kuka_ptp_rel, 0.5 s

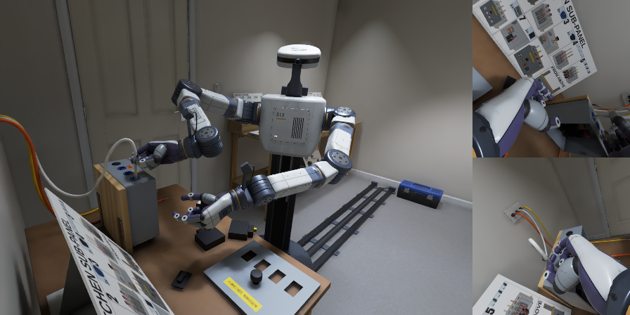R joints 110 33 -126 84 -136 101 14, 697 -397 257, 81 -46 -37, -50 -87 0, 0, tips 20 37 105, 19 54 109, 7 45 62, -10 43 55, -22 42 50. L joints 68 -6 -72 44 95 -17 71, 707 -250 161, -4 -100 -4, -92 2 39, 26, tips 15 -19 125, 15 -75 125, 6 -43 74, -10 -40 66, -22 -39 59. Torso joints 637. Base. Camera 1222 20 497, -92 -22 -32, -25 97 4

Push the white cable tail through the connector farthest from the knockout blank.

R: PTP_REL {A1 1.01, A2 0.35, A3 0.24, A4 0.73, A5 0.17, A6 0.57, A7 -0.58}
L: PTP_REL {A1 0.13, A2 0.58, A3 -0.76, A4 1.07, A5 -0.77, A6 0.46, A7 1.56}
L: GRIP(25.8)
